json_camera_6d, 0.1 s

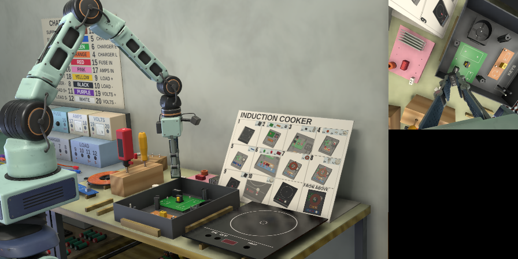R -61 132 1820, 7 97 22, -5 22 -97, 17. Base. Camera 613, -7 -98 -21
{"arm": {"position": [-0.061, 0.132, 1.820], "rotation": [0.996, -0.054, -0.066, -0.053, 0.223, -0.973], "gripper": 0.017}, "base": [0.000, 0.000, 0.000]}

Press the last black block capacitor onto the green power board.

{"arm": {"position": [-0.076, 0.142, 1.801], "rotation": [0.929, 0.023, -0.369, -0.365, 0.223, -0.904], "gripper": 0.009}, "base": [0.000, 0.000, 0.000]}
